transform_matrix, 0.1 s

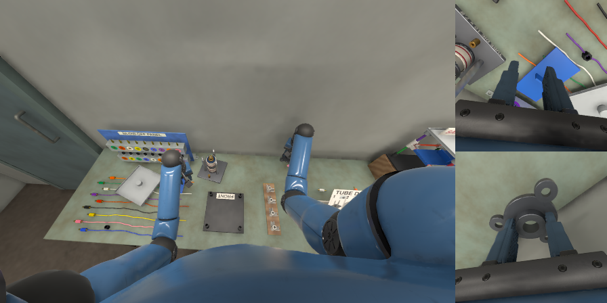R 525 -457 137, 9 -7 -99, 71 71 1, 41. L 481 134 143, 9 -1 -100, -28 96 -4, 36. Base. Camera 103 -14 856, 58 -11 -81, -19 -98 0
right matrix: -0.701 0.708 0.088 0.525 0.704 0.707 -0.073 -0.457 -0.114 0.010 -0.993 0.137; gripper: 0.041
left matrix: -0.956 -0.281 0.089 0.481 -0.283 0.959 -0.014 0.134 -0.081 -0.038 -0.996 0.143; gripper: 0.036
base: 0.000 0.000 0.000

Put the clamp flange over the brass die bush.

right matrix: -0.823 0.559 0.101 0.538 0.559 0.829 -0.029 -0.404 -0.100 0.033 -0.994 0.153; gripper: 0.029
left matrix: -0.956 -0.281 0.089 0.481 -0.283 0.959 -0.015 0.134 -0.082 -0.039 -0.996 0.143
